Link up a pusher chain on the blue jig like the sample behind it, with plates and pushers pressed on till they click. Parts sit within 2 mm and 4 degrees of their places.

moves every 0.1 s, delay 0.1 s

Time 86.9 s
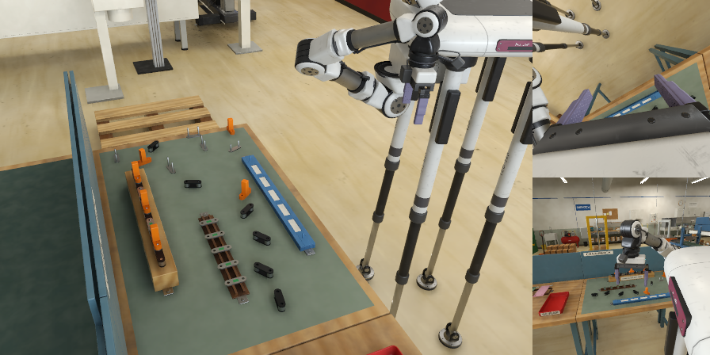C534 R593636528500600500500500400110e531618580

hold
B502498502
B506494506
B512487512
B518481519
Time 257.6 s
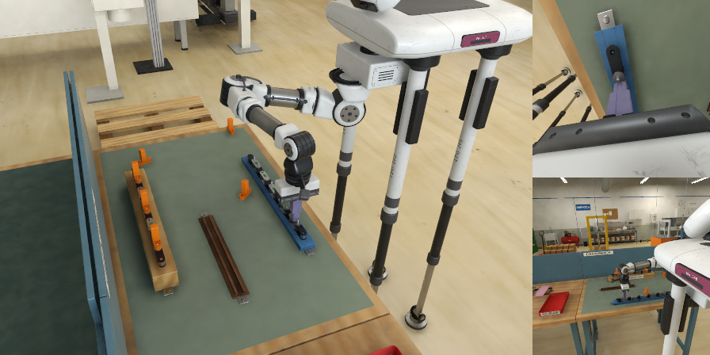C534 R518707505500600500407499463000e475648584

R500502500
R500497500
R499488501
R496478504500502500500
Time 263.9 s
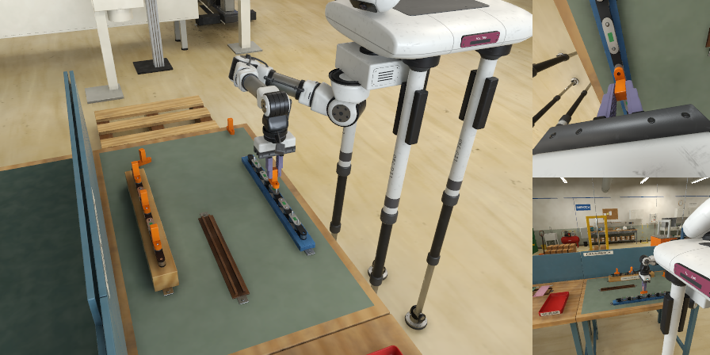C534 R505695541500600500407500464017e480647627

R500505500
R500505500
R501504500
R501504500
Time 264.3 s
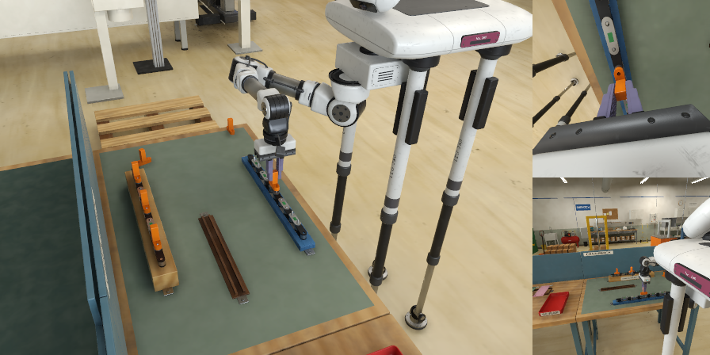C534 R505697541500600500407500463017e480648627

R500505500
R500505500
R500504500
hold
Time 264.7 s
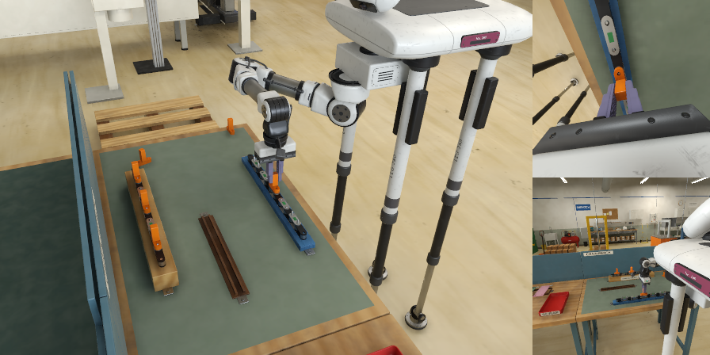C534 R505699541500600500407500463017e480649627

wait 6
R500502500
R500505500
R500508500
R500510500
R500512500
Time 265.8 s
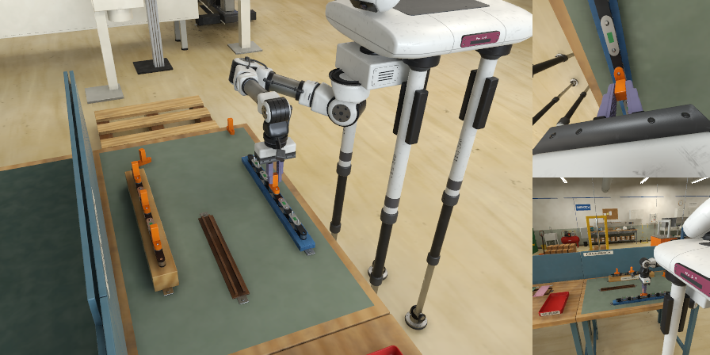C534 R505700541500600500407500463017e480649627

R500515500
hold
hold
R500508500
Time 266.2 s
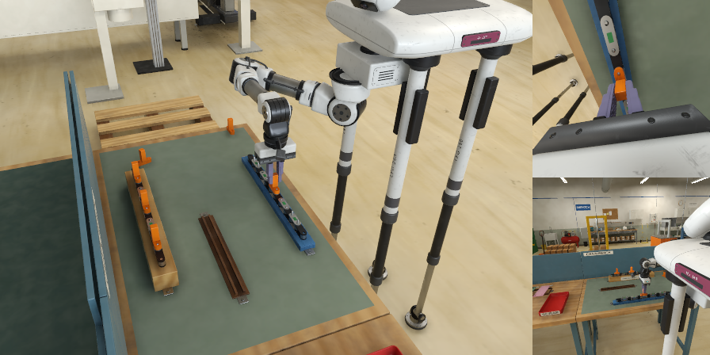C534 R505700541500600499407499464017e480649627

R500502500501500499510
R500500500
R500500500500500500500
hold
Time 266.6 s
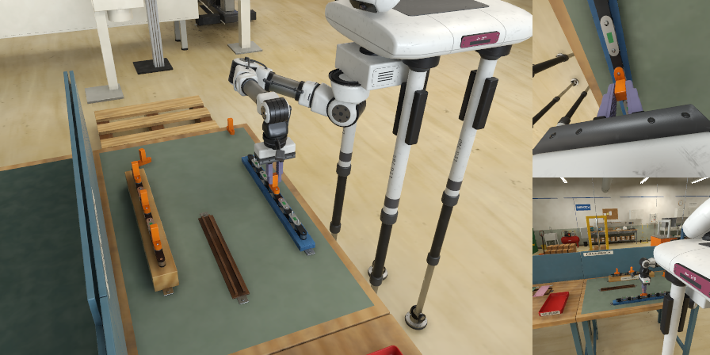C534 R505700541500600500407500464023e480649627

hold
hold
R500498500
R500489500
R500478501
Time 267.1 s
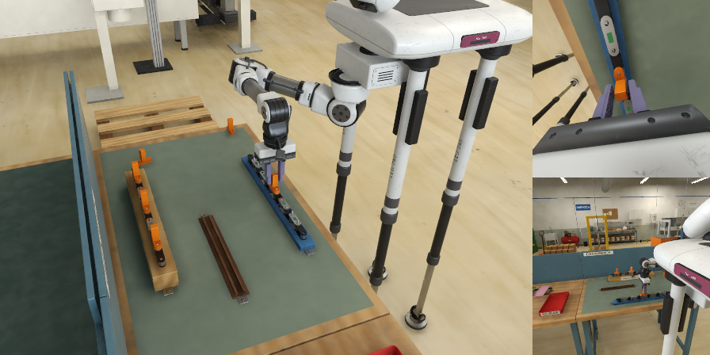C534 R505699541500600500407500464027e480648627

R498463505
R496454512
R489461527e520478531
R484478543500499500500e529486549
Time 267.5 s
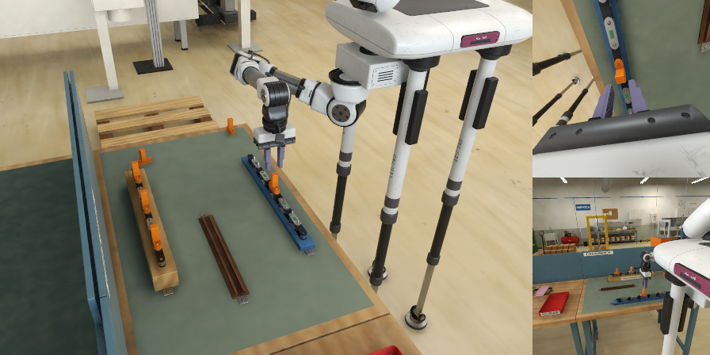C534 R504683544500600500407500463027e485640633

R480495553e538493560
R479505555500499500503e541503559
R479511555e545505554
R478512555501500500504e546507548
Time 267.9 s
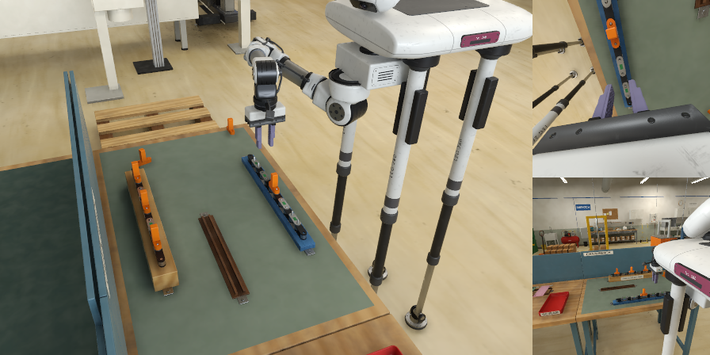C534 R496681566500600499407500462027e502641657

R479512555501500500500e550502543
R479512555501499500503e547508537
R479512555e545510532
R479512554e545504526
